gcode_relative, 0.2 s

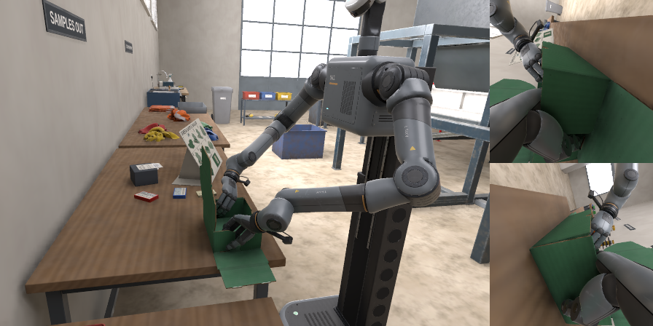R 528 -93 28, 59 15 -79, -7 99 14, 4, tips 17 38 122, 25 58 124, 6 60 123, -14 61 121. L 529 132 23, 65 -6 -76, 0 100 -7, 0, tips 17 -39 123, 24 -55 125, 6 -54 124, -13 -54 121. Base. Camera 697 970 563, -23 -93 -30, -97 23 4

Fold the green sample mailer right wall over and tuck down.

T1 G91 G1 X0.0 Y0.0 Z0.0 A0.0 B0.0 C0.0 S0.0
T1 M100 (middle) 0.0 -1.0 0.0
T2 G91 G1 X-0.7 Y0.7 Z12.2 A-0.1 B1.4 C0.5 S0.0
T2 M100 (thumb) 0.2 1.0 0.3
T2 M100 (index) 0.1 -0.9 0.3
T2 M100 (ring) 0.0 -1.2 0.0
